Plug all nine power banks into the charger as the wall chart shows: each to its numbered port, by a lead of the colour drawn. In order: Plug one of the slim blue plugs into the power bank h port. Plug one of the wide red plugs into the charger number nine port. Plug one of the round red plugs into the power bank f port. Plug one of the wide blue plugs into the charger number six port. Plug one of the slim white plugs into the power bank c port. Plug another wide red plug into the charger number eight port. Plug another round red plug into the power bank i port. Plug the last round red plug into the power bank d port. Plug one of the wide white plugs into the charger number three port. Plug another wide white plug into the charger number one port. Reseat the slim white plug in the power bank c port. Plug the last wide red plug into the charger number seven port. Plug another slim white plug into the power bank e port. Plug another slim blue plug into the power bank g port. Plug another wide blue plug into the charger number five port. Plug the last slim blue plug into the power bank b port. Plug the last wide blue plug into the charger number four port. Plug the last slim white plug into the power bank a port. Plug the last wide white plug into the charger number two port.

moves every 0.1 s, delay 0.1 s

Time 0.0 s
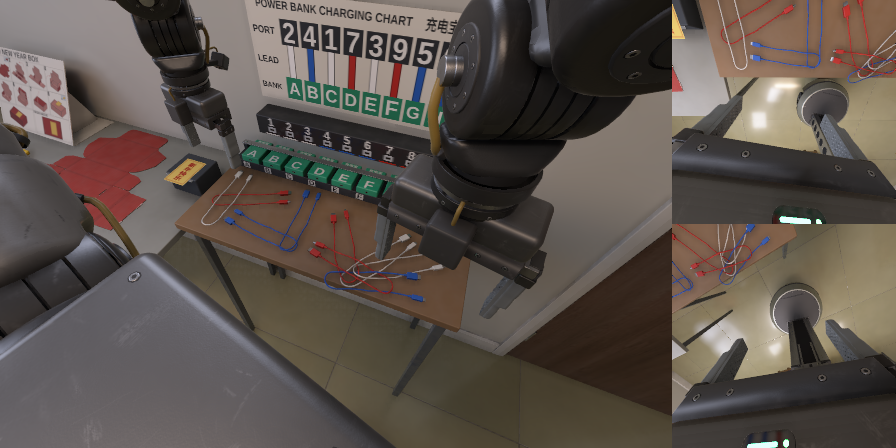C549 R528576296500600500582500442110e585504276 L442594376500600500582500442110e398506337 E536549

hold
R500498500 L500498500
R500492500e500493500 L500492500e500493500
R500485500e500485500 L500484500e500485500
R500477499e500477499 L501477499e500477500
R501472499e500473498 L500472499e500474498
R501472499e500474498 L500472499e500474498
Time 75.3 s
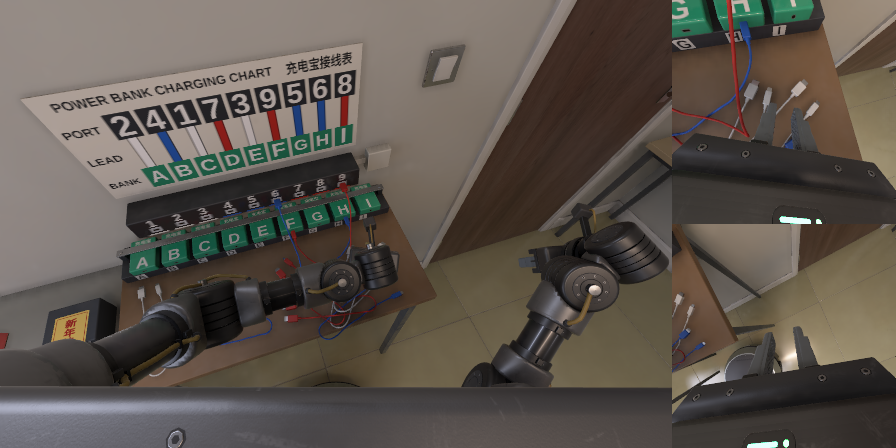C556 R609657331496592539600500509027e567647261 L525683350507582557599500487022e447632294 E500556

hold
hold
hold
hold
hold
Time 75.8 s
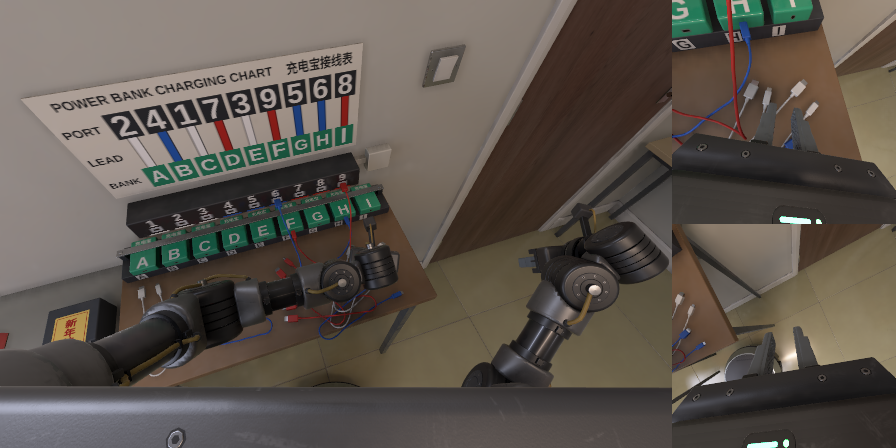C556 R610657331496592539600500509027e567647261 L525683349508582557599500487022e447632294 E500556

hold
hold
L496504502
L492509505500501500500
L487514507
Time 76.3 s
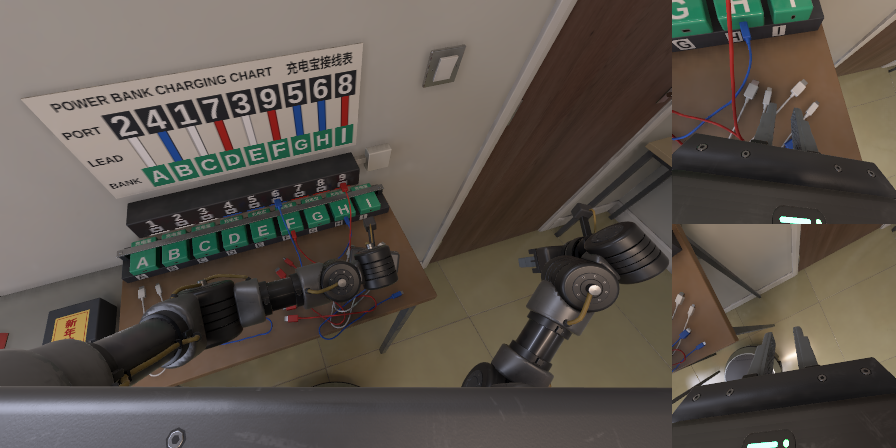C556 R610657331496592539600500509027e568647261 L525683350508582557599500487022e447632294 E500556

L486515509500501500500
L487516509500501500500
L491516510
L496514509
L499512508
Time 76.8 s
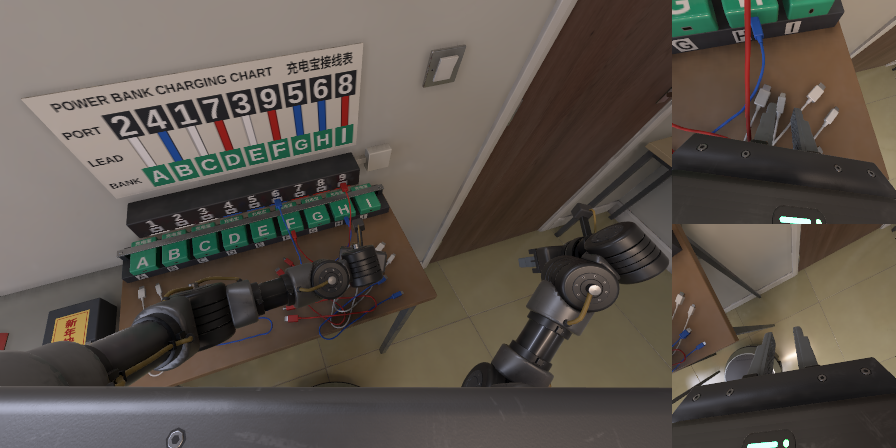C556 R610656331496592539600500509027e568647261 L519691354509582556599500485022e444633293 E500556

L501510507
L501508505
L500504503
L500501501
hold
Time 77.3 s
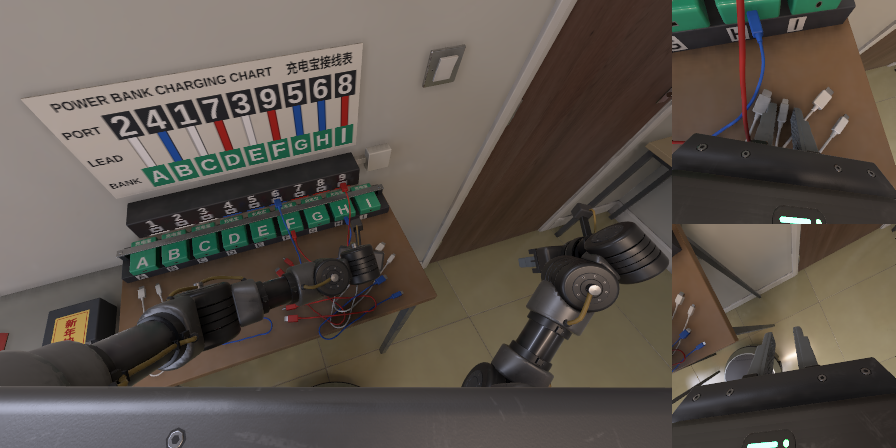C556 R610657331496592539600500509027e568647261 L519695357509582556599500485022e446633293 E500556

L500500500500500500478
hold
hold
hold
hold
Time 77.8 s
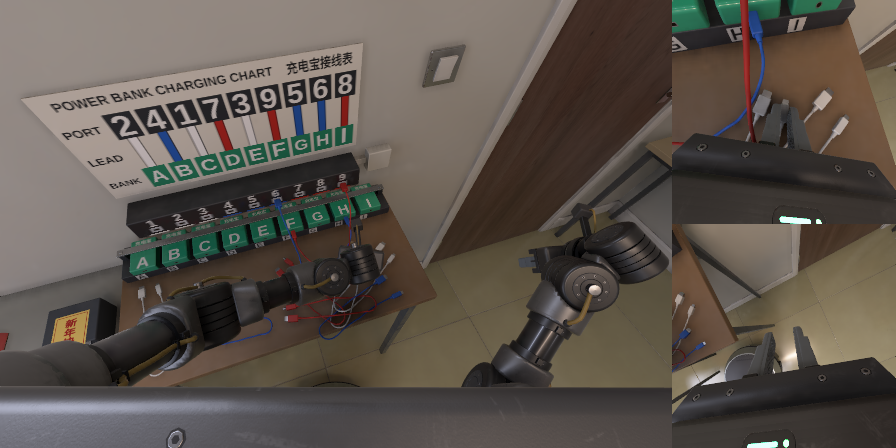C556 R610657331496592539600500509027e568647261 L519695357509582556599500485011e446632293 E500556

hold
hold
L506492494
L511483487
L513474477500499500500
L507471471500497500500
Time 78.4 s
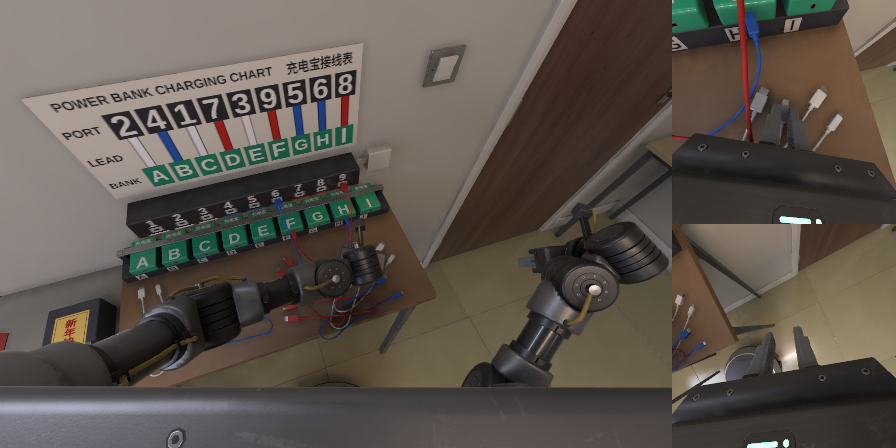C556 R610657331496592539600500509027e568647261 L521692355509582556599500485011e447633293 E500556

L496470466500495500500
L484472464500495500500
L474475463500494501500
L468478465500494501500
L461484471500494501500
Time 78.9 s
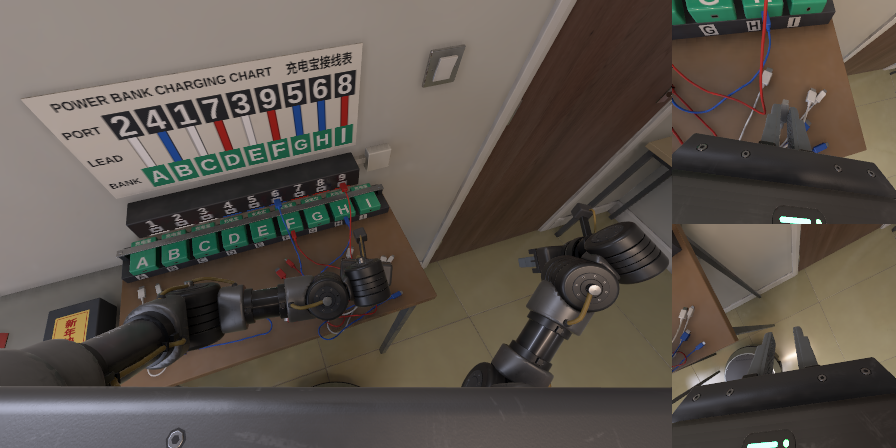C556 R610657331496592539600500509027e567647261 L518678339505582557600499491011e439632294 E500556

L455490478500494500500
L449496484500494500500
L446499487499494500500
L445500489499494501500
L445501490500494501500
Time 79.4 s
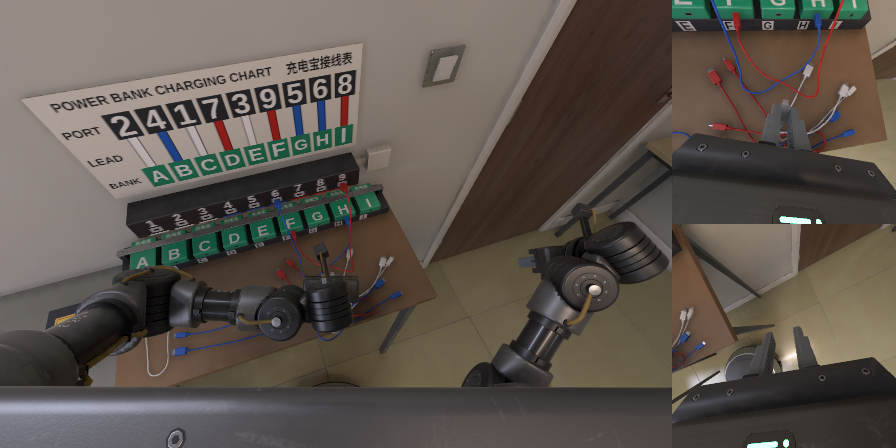C556 R610657331496592539600500509027e567647261 L496674328500582557600499501011e419628298 E500556

L444502493500493501500
L445504496500494500500
L445506499499494500500
L445507501500494500500
L445508503500494500500
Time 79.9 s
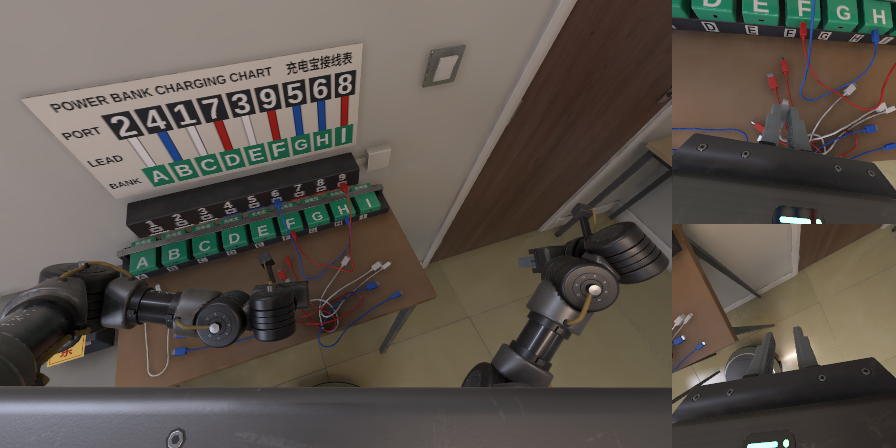C556 R610657331496592539600500509027e567646261 L470675324494582557599500511011e396620296 E500556

L444508503500494500500
L445508504500494500500
L446508504500494500500
L454506508500495500500
L462506510500496500500
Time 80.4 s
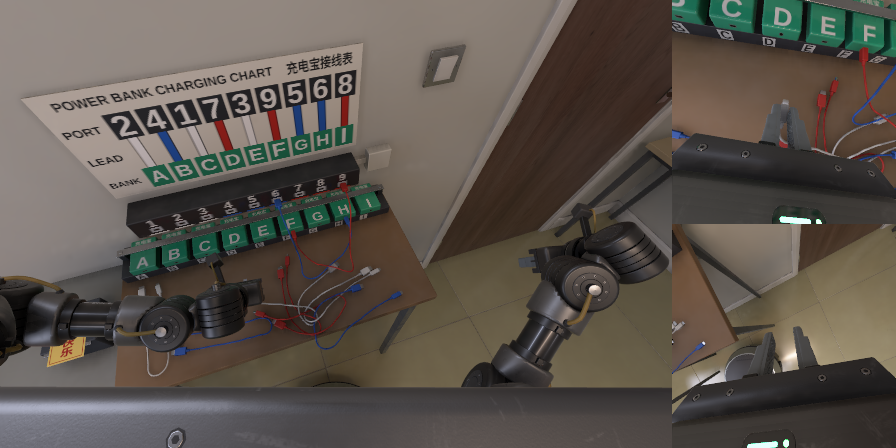C556 R610657331496592539600500509027e568646261 L443679326488582556598500521011e376613284 E500556

L467506514501496500500
L469505520501497501500e500517454
L469507522500496501500
L469507524500496500500
L471508525500496500500
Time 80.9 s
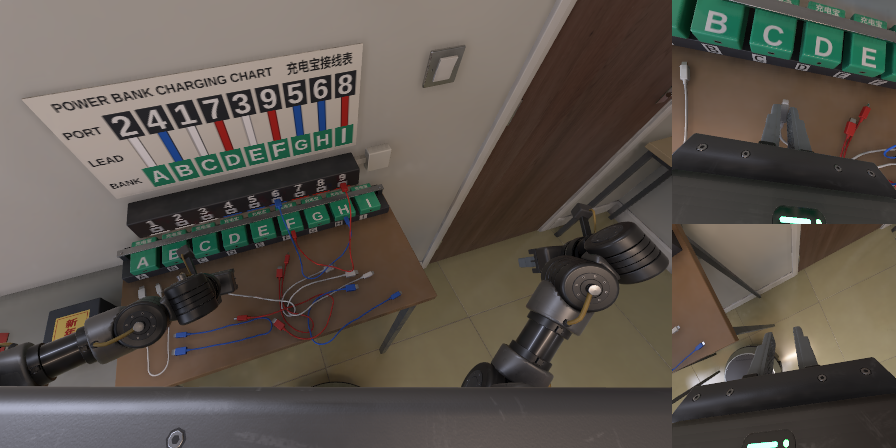C556 R610657331496592539600500509027e567647261 L425683334484582555596500528011e374624256 E500556

L474508525500497500500
L482506523
L490505516
L496502509
hold
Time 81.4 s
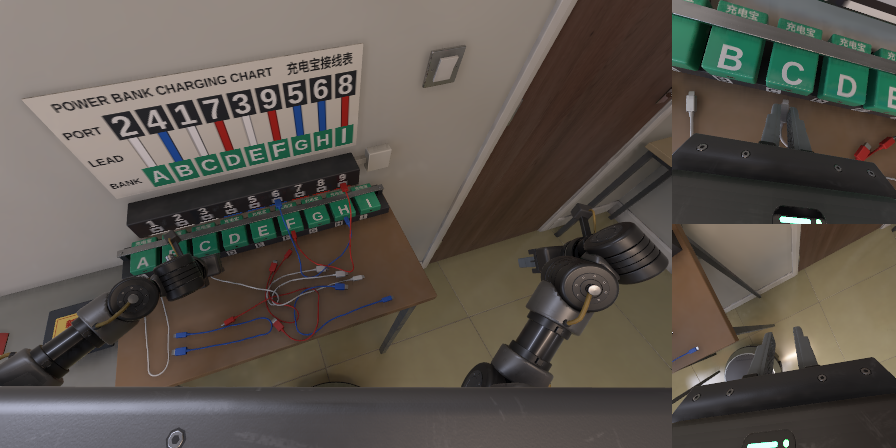C556 R610657331496592539600500509027e568647261 L416686344482582554595500531011e378627255 E500556

hold
hold
hold
hold
hold
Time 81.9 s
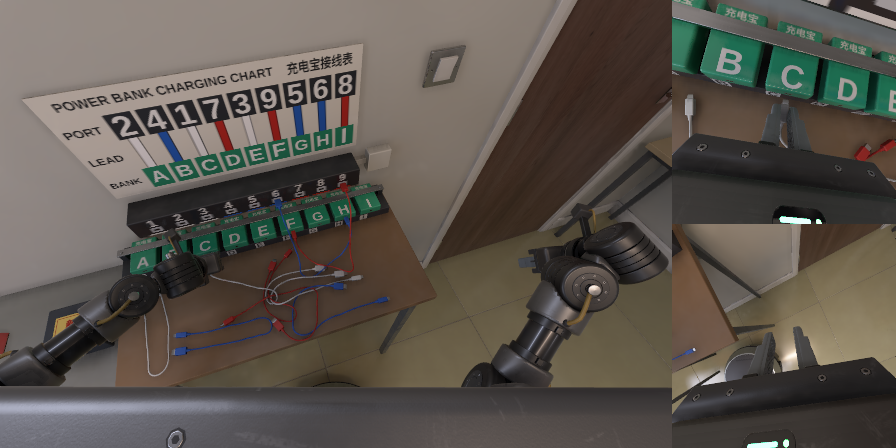C556 R610657331496592539600500509027e568647261 L415686345482582554595500531011e378627256 E500556

hold
hold
hold
L500500503
L499499505501500500500
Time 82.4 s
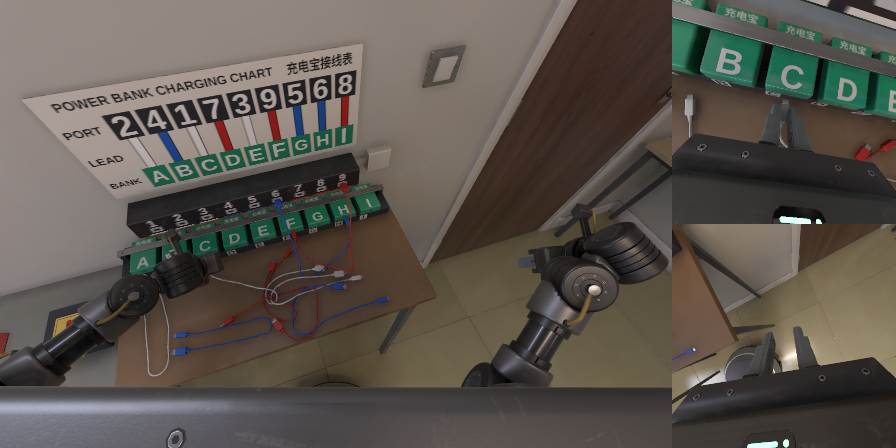C556 R610657331496592539600500509027e568647261 L415686345482582554595500531011e378627256 E500556

L498499507
L498500505
L498500505
L498500505
L497500507
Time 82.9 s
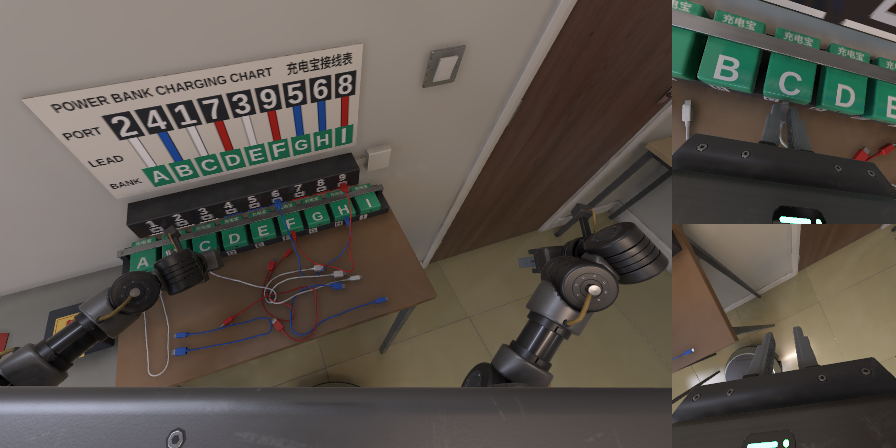C556 R610657331496592539600500509027e568647261 L415686347482582555595500531011e379627257 E500556

L497500509
L496500510
L496500510
L497500508
hold
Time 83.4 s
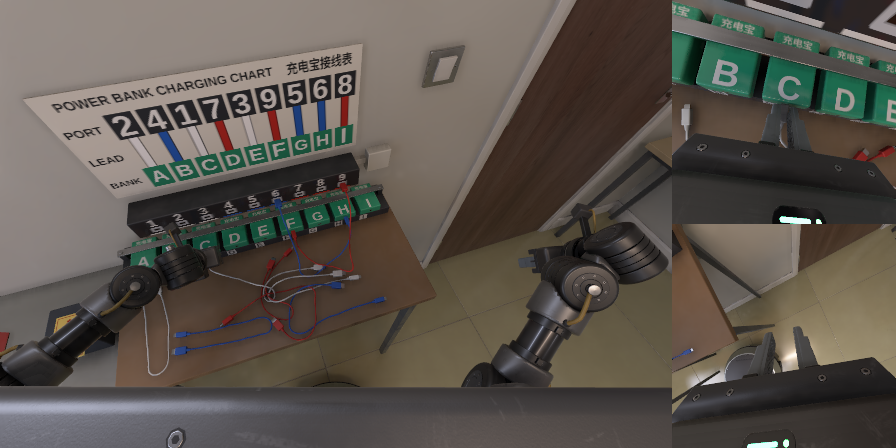C556 R609657331496592539600500509027e567647262 L414686349483582554595500531011e380628258 E500556

L499500503
L500500499
L500500498
hold
L501500498
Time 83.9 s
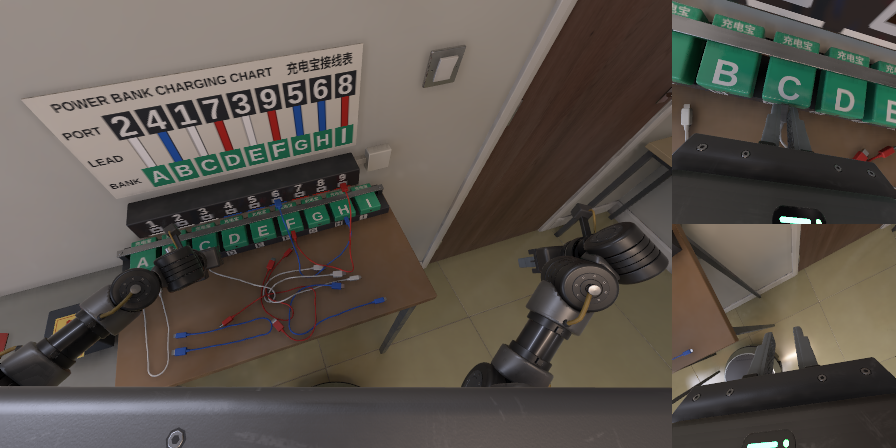C556 R610657331496592539600500509027e568647261 L414686348482582555595500531011e379627257 E500556

hold
hold
R500499501
R500495505502500500500
R499488514504501500500
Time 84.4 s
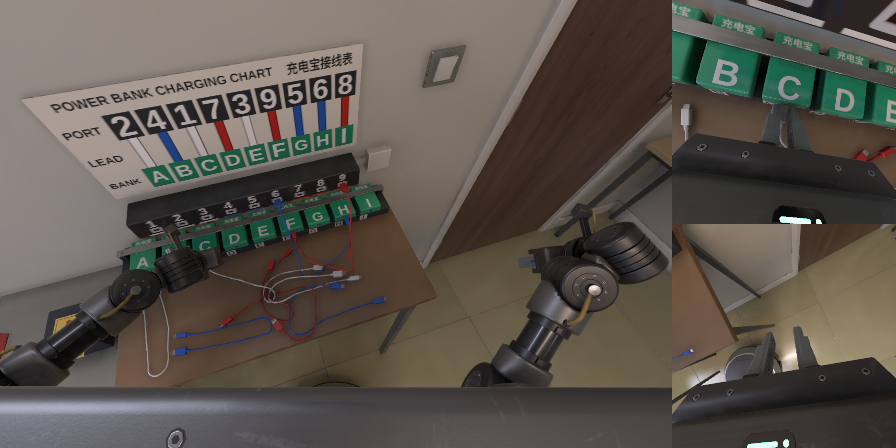C556 R610657331496592539600500509027e568646261 L414686348482582555595500531011e379627257 E500556

R498479526507502499500
R496468537511503499500
R494456546514504499500e505491531
R493442555517505498500e508487538
R490427562520505496500e513483543
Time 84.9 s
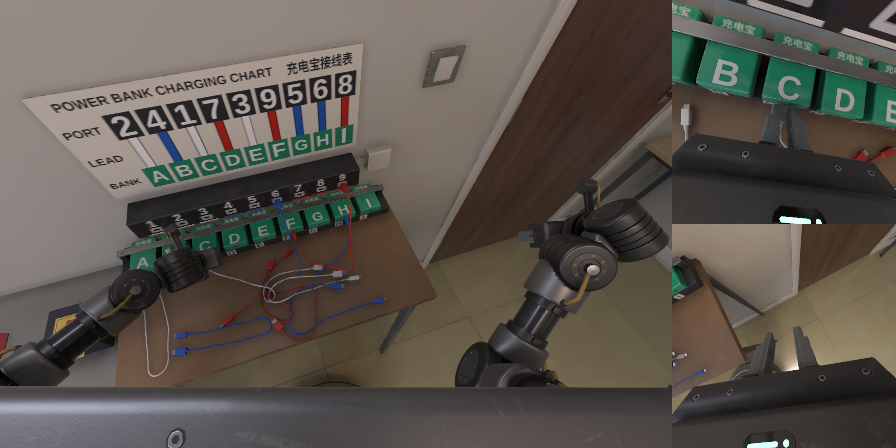C556 R608644345499586552600498505027e568644271 L414686348482582555595500531011e379627257 E500556

R486414565522504494500
R479407562522503491500
R472409554520501489500
R464415546520499488500
R457420539521498488500e528471531
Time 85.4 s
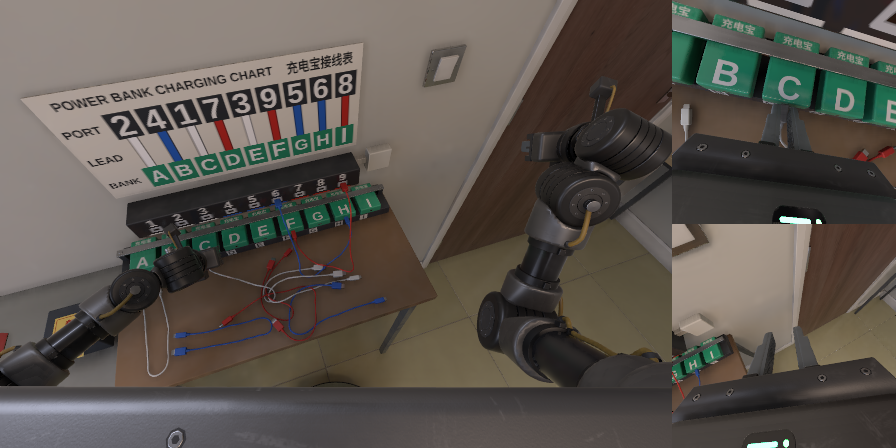C556 R598600377513561578599484496027e583630295 L414686348482582555595500531011e379627257 E500556

R449426532521496489500
R442433525521494490500
R439446518519492491500e532465523
R440462512517490492500e530466519
R442478507514488493500e528467515
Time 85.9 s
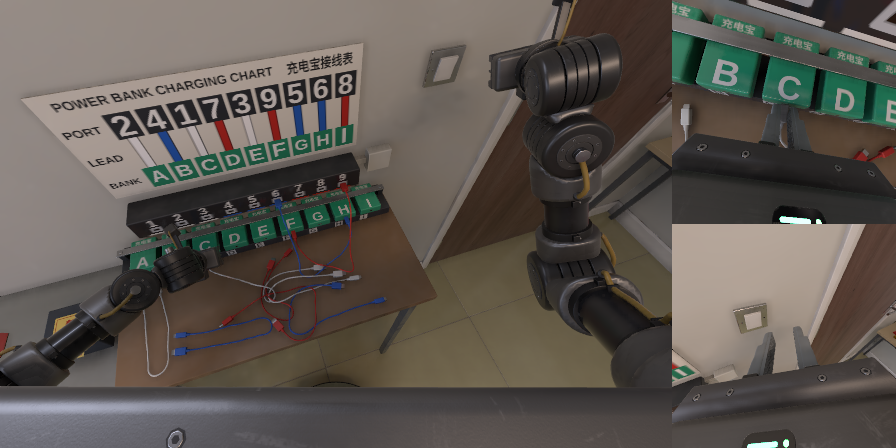C556 R575570390516532593595470494027e598616306 L414686348482582555595500531011e379627257 E500556

R448494503510488493500e530467510
R457508500506488494500e528468506
R467521498502489495500e527470503
R478530497499490497500e525473499
R489536496496492497500e524477498
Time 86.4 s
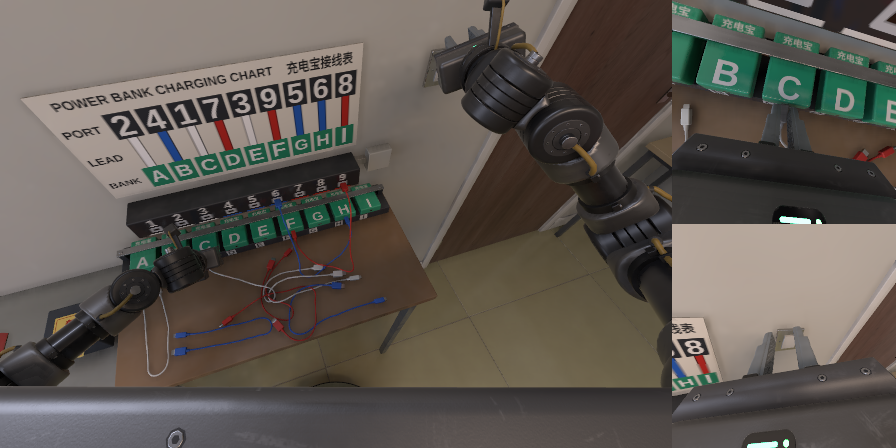C556 R551569391501517599591459506027e616594311 L414686348482582555595500531011e379627257 E500556

R498538496495494498500e522479494
R504538495493497498500e520482495
R509535495493498498500e517485495
R511530495494499499500e514485494
R512525496495500499500e512489495
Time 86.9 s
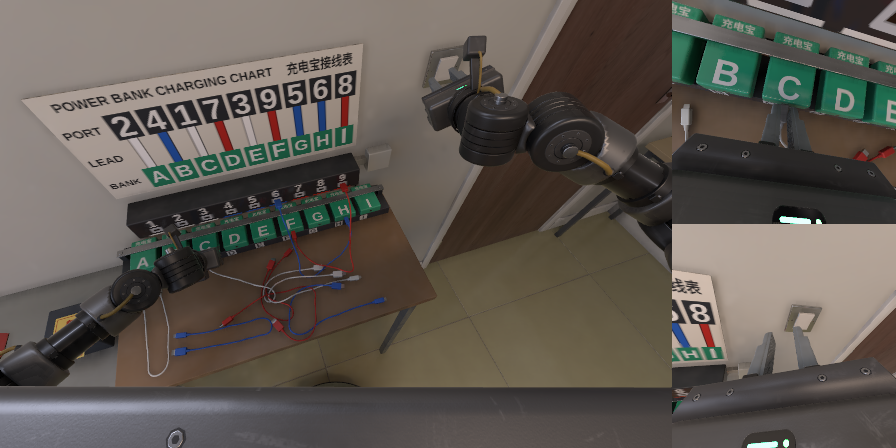C556 R551585389495524597589457515027e624585310 L414686348482582555595500531011e379627257 E500556

R509518497496500500500e507492496
R506510498497500500500e504496499
hold
R501501499
hold
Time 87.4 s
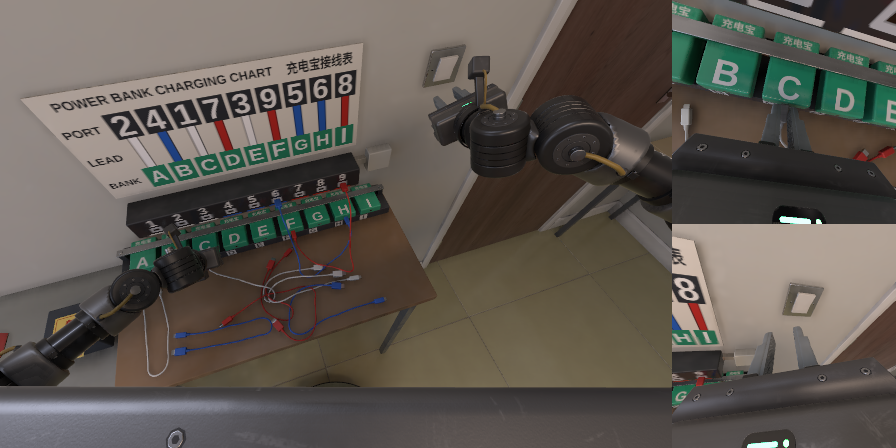C556 R555592388495530595589458518027e628581308 L414686348482582555595500531011e379627257 E500556

hold
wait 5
R500500498
R498511495498498500500
R494536488491494500500e506503494
R491569474483488501500e511503487
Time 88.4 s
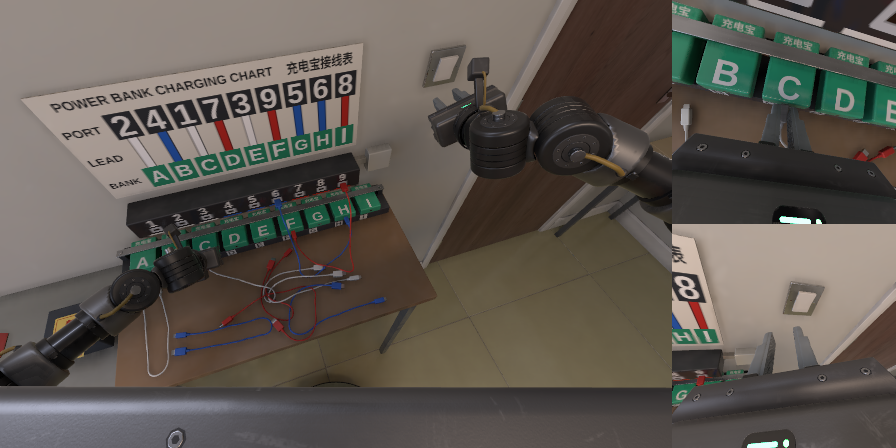C556 R555594387494531595589458519027e628582308 L414686348482582555595500531011e379627257 E500556

R491596455474485503500e516504483
R495615434467483505500e520505477
R501614418463485506500e519504476
R507599413464488506500e518502477
R508572423470492505500e513501482
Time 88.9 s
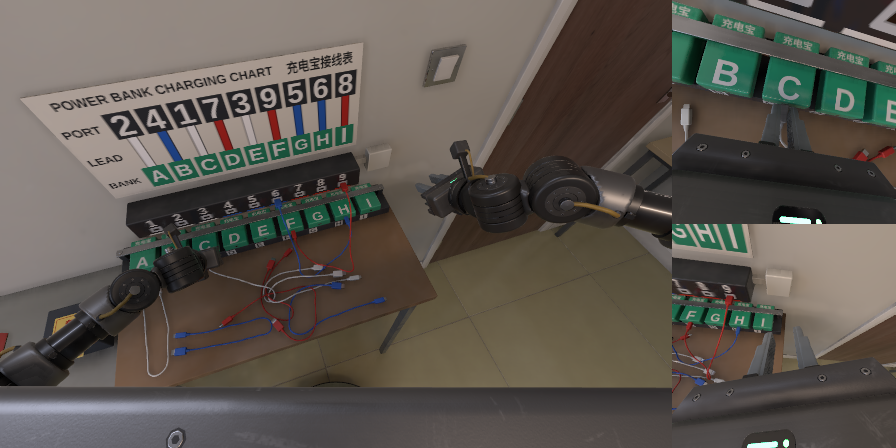C556 R552638364472566570582479553027e635584299 L414685348482582555595500531011e379627257 E500556

R506544447480495503500e508500489
R503519475490498502500
R501505493
R500500499499500500500
hold
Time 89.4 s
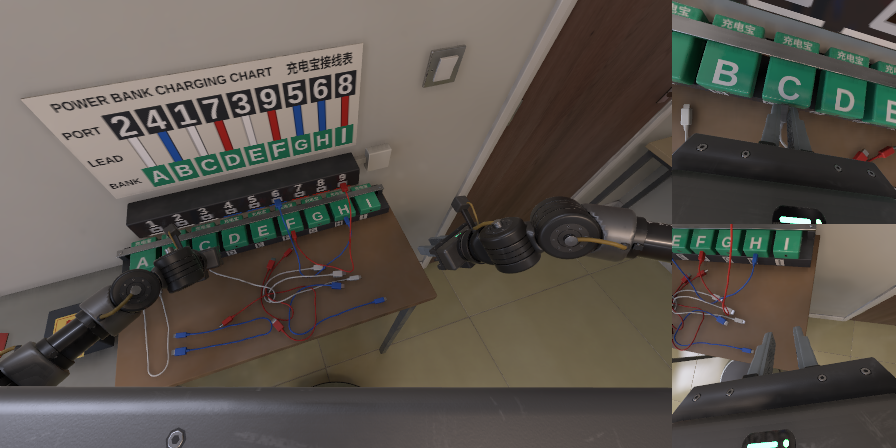C556 R554659342464582545578500562027e639585294 L414686348482582555595500531011e379627257 E500556

hold
L501500498499500500516
hold
hold
L501500498500500500500
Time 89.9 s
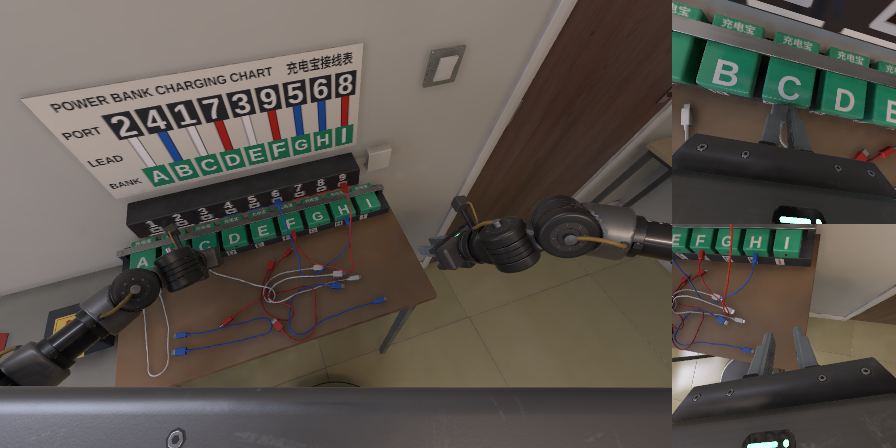C556 R554659342464582545578500562027e639585294 L414686348482582554595500531019e379627257 E500556

hold
hold
R495501497 L500497498
R484503491500499500500 L502492492
R471506482500497500500 L503488486500503500500
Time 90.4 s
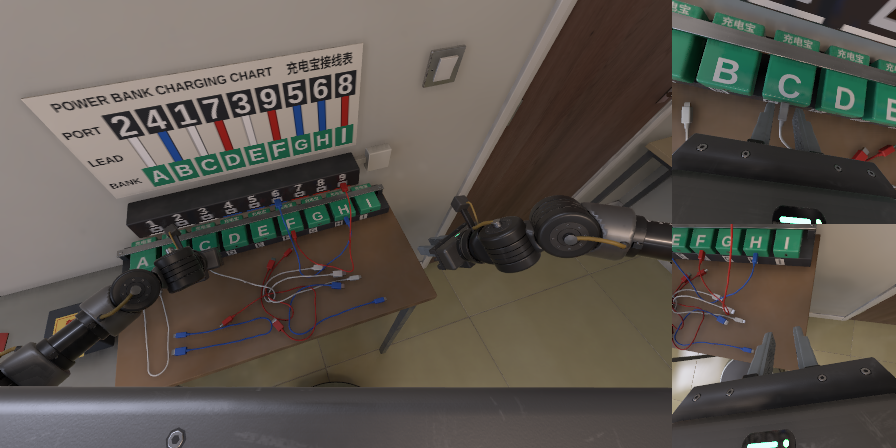C556 R554659342464582545578500562027e639585294 L415685348482582554595500531027e379627257 E500556

R460507475500496500500 L504486482500507500500
R453509471500496500500 L502487481500511500500
R449509470500496500500 L502490481499515500500
R448510470500496500500e457524524 L500493482499519500500
R448509470500496500500 L500493483498521500500
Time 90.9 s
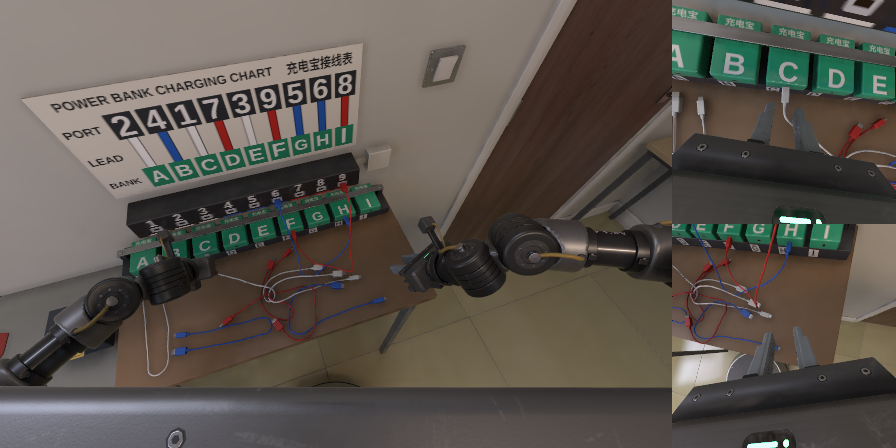C556 R535662331462582543575500566027e627595302 L416680340489582556598500519027e374625250 E500556

R449510470500496500500 L499494483498521500500
R449511470499496500500 L500494483498521499500
R448512473500496500500 L500495482499521499500
R448513476e439522513 L500495483499521500500
R448515481e440521508 L500496483499521500500
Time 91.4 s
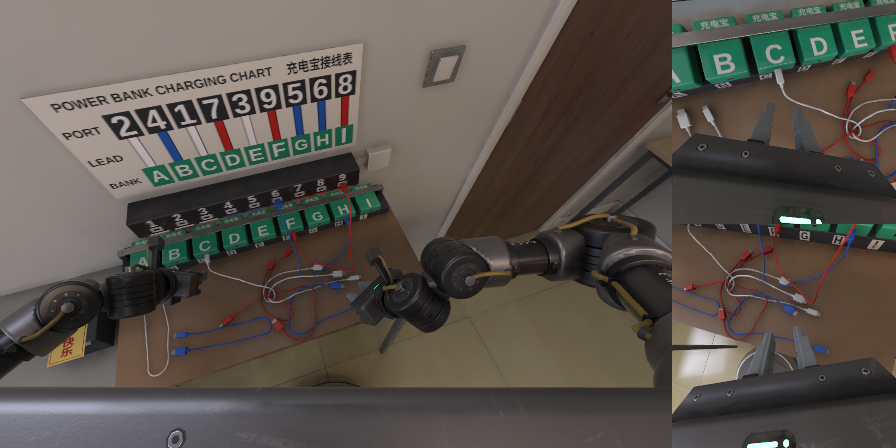C556 R507668315459582540570500572027e597610312 L416676330511583554598500480027e362612245 E500556

R446517486500499500500e441519502 L500494484499521500500
R446520489e446518497 L500495484499521500500
R447520491e447514496 L500495484499521501500
R449521491e449509497 L501495484499521501500
R453522492e452505497 L500494484499521501500
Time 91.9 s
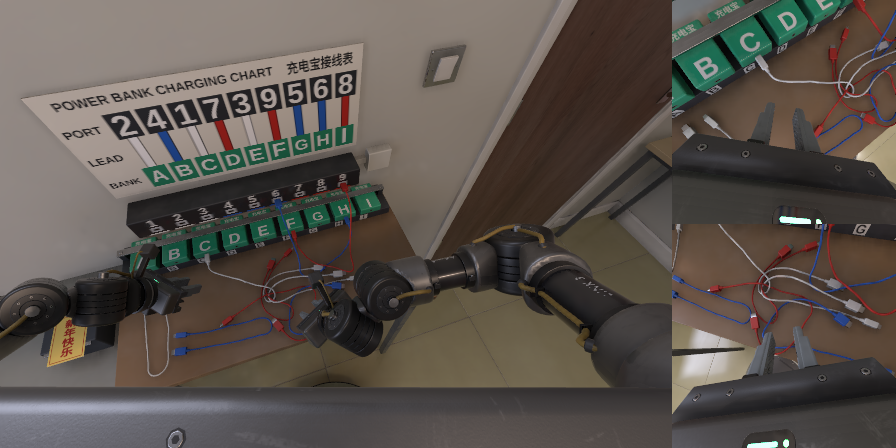C556 R484676309459582540569500572027e575616312 L416674323527584547587500450027e356603244 E500556

R461523494e459501497 L500495484499521500500
R471521496e469500497 L500495484498521500500
R482514498e481499498 L501495485499521501500
R493507499e492500499 L501495485499521501500
Re498500500 L502495484499521501500
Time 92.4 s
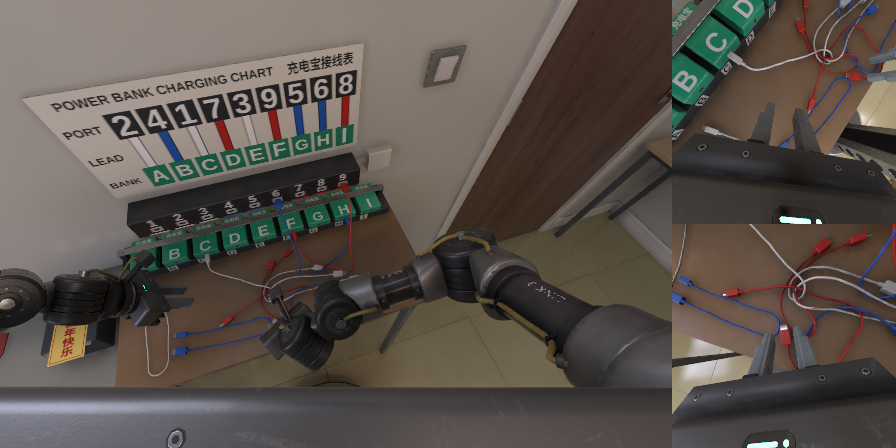C556 R466687306459582540569500572027e556618310 L416671315541586532561500420027e351593246 E500556

L501494485499520501500
L501495487499518501500
L501496489500515501500
L501497492500511500500
hold
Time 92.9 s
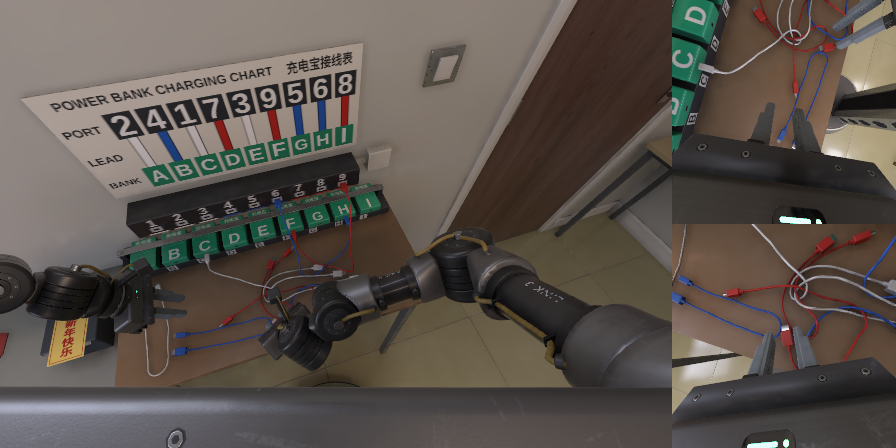C556 R465687306458582540569500572027e556618310 L417669309547587518536500407027e350590249 E500556

hold
hold
R500504500500500500494
R500509500
R500513500
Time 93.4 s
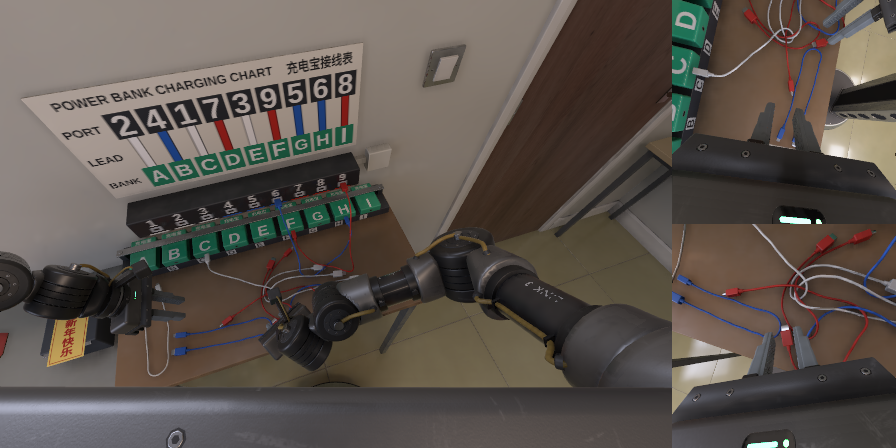C556 R465688306459582540569500572021e556618310 L417669307548586516531500405027e349590249 E500556

R500515500
R500514500
R500511500
R500506500
hold
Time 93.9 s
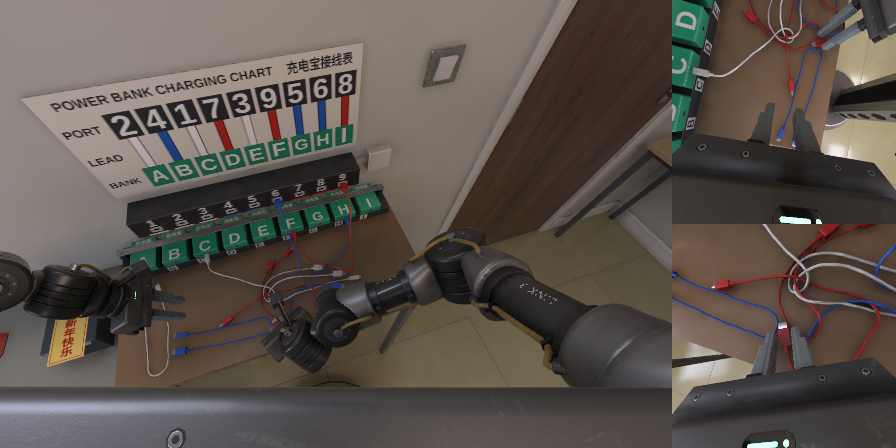C556 R465694306459582540569500572021e554618310 L417669308548586516532500405027e350590249 E500556

hold
R500500500500500500479
hold
hold
hold
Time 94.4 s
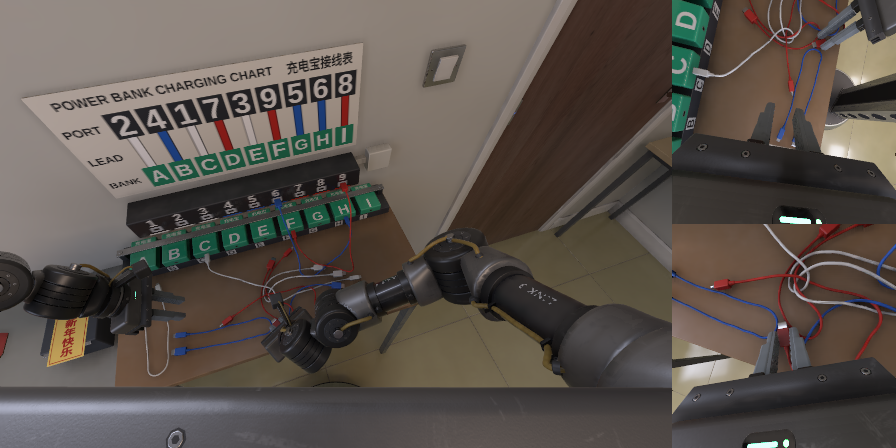C556 R465694306459582540569500572016e554618310 L417669308548586516532500405027e350590249 E500556

hold
hold
hold
R502492499 L500500500500500501473
R505483498e507498502
R511473499500501500500e515499503 L501500500500500500500
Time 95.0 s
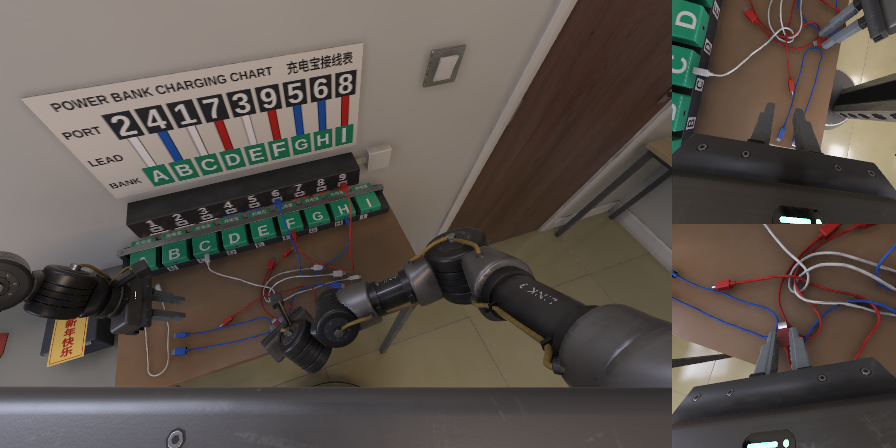C556 R466692306458582540569500572016e554618310 L417669308547587516532500405022e350590249 E500556

R520469501e524502501 L502500501
R531467504500502500500e536505498 L511504503500500501500
R540467507500503500500e542509492 L522508507499500502500
R546468509500503500500e543513484 L535513510499500503500
R547470510500503500500e536519476 L541515514499500503500
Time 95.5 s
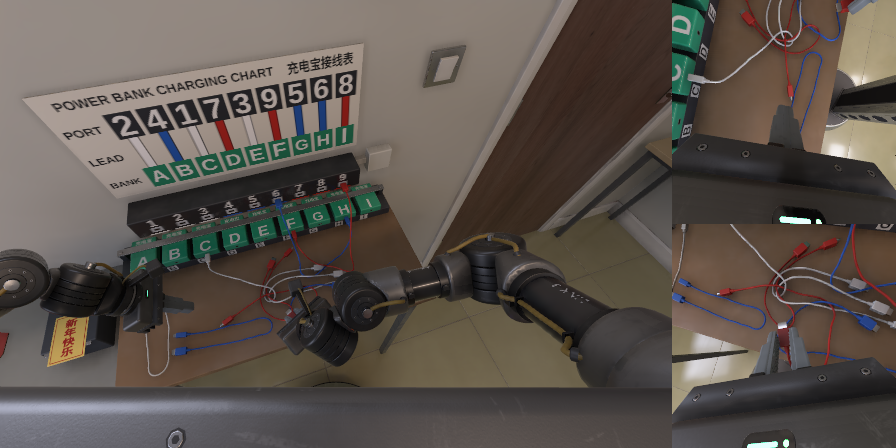C556 R479677308459582541571500570016e568619310 L422671309546587515532500405000e352595251 E500556

R548473513500504499500e527514482 L546517514499500503500
R549477516500505499500e519493504 L547518515499500504500
R548483520500507499500e523471524 L548518515499500504500
R547490524500508499500e533459530 L547519516499500504500
R547495527500508499500e544459522 L544520515499500503500
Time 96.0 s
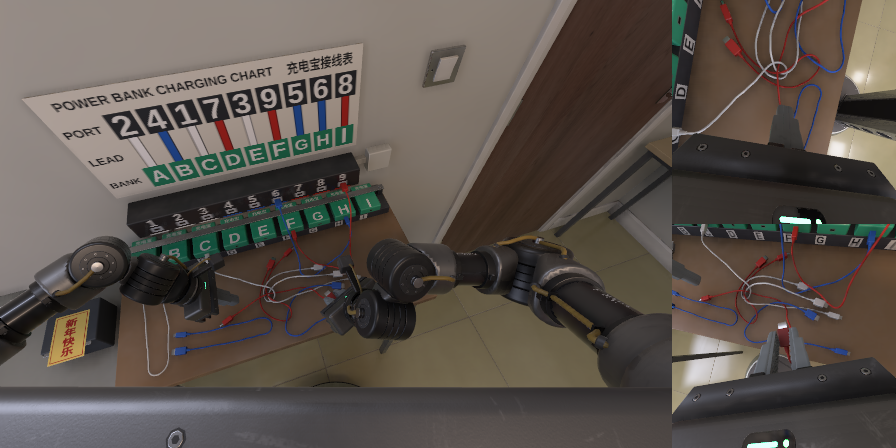C556 R502665315462582544576500565016e583619308 L444680317541590514531500405000e368614265 E500556

R547496527500508499500e551470506 L538521512499500503500
R546495526499508500500e553481492 L529522508
R543494524500508500500e551487485 L521521505
R538495521500506500500e543489484 L512520503
R529495518500505500500e533491487 L507515502
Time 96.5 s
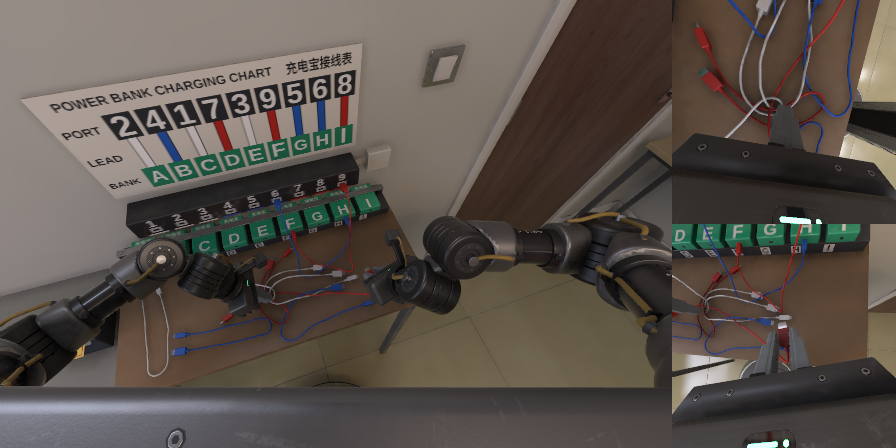C556 R523663327469582548584500554016e605606310 L460690321539591512531500405000e384626274 E500556

R518497512500503500500e520494491 L502512501
Re509497496 L501508500
L500505500
hold
hold
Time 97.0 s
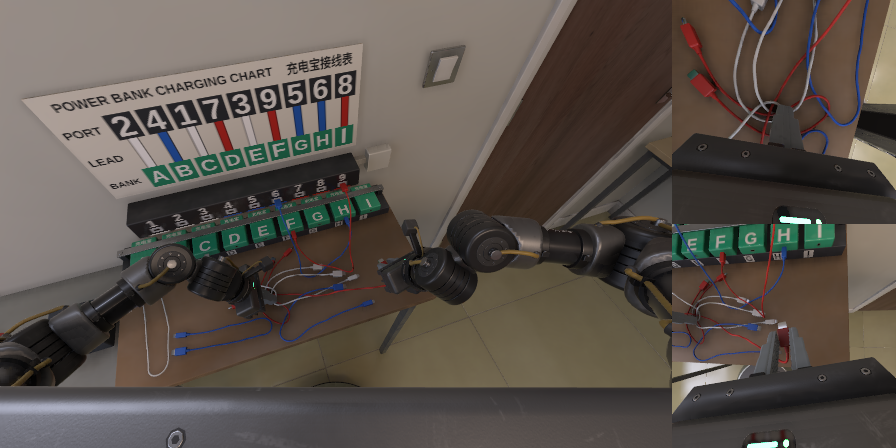C556 R530662332471582549586500551016e615603307 L461695322539591513531500405000e387628273 E500556

hold
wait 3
R500501501
hold
hold
hold
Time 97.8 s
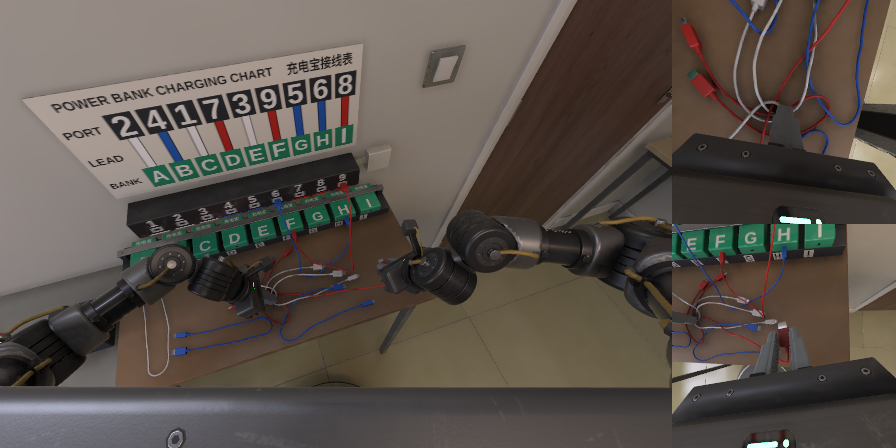C556 R530663332471582549586500551016e615603307 L461695322539591513531500405000e387628273 E500556

hold
hold
hold
hold
hold
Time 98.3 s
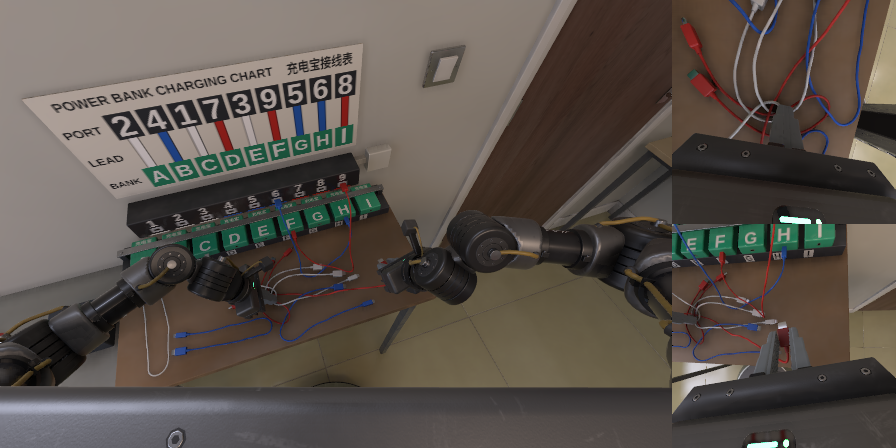C556 R530663332471582549586500551016e615603306 L461695322539591513531500405000e387628273 E500556

hold
R507499503 L499502500
R514499506500501500500
R522499510
R526499513 L500502500
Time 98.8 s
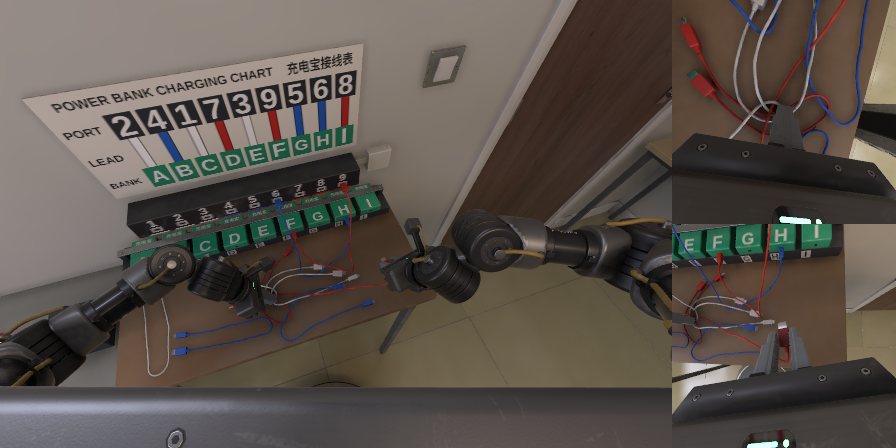C556 R532662333471582549586500551016e618602305 L461695322539591513531500405000e387628273 E500556

R529499515
R530499515500501500500
R530499514
R531499515
R530499515500501500500
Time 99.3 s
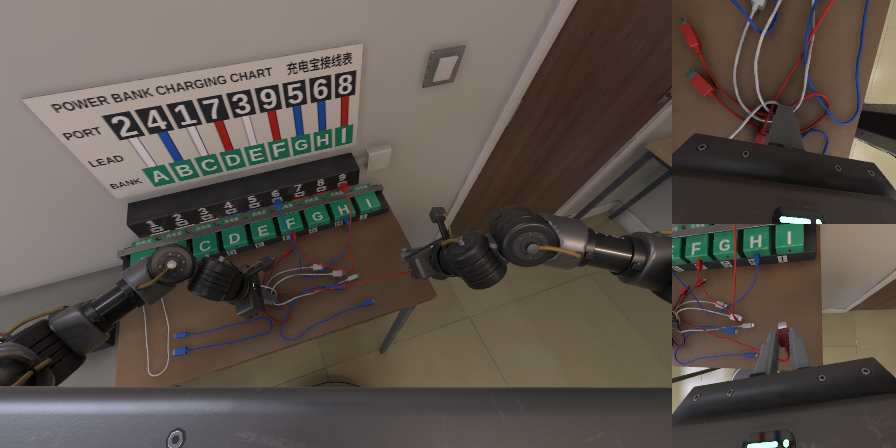C556 R547662340472582549587500549016e632597295 L461695322539591513531500405000e387628273 E500556

R530499515
R530498515500501500500e518486488
R529499515e516486489
R525499513e512489491
R521499510500501499500e509492493
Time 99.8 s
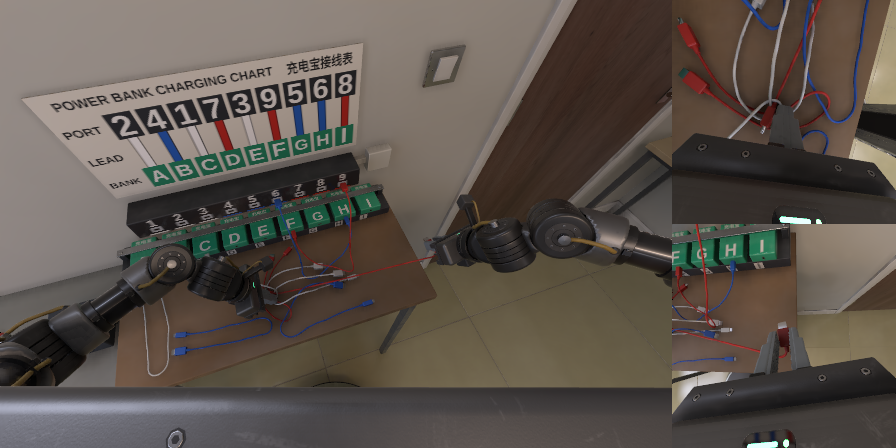C556 R560661347472582550588501548016e639592290 L461695322539591513531500405000e387628273 E500556

R512499505e505495496
hold
hold
hold
hold
